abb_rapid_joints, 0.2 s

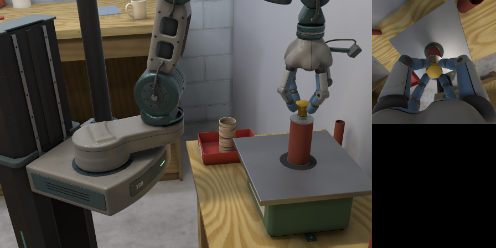R joints -49 32 6 96 0 78 147, 503 227 311, 0 0 -100, -65 -76 0, 36, tips 0 -27 157, 28 0 157, 0 28 157, -27 0 157. Torso joints 569. Base. Camera 675 -702 712, -42 79 -44, 89 45 -4
MoveAbsJ [-49.2,32.2,5.8,96.3,0.5,78.0,146.9], vmax, fine, tool0;
g_MoveTo 36.2;
Set_thumb [0.0,-27.1,157.2];
Set_index [27.7,0.0,157.2];
Set_middle [0.0,28.1,157.5];
Set_ring [-27.4,0.0,157.4];
Set_torso [569.0];
Set_base [0.0,0.0,0.0];

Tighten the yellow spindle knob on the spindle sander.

MoveAbsJ [-48.8,31.6,5.8,96.2,0.6,78.1,144.5], vmax, fine, tool0;
g_MoveTo 42.4;
Set_thumb [0.0,-31.1,157.2];
Set_index [31.7,0.0,157.2];
Set_middle [0.0,32.1,157.5];
Set_ring [-31.4,0.0,157.5];
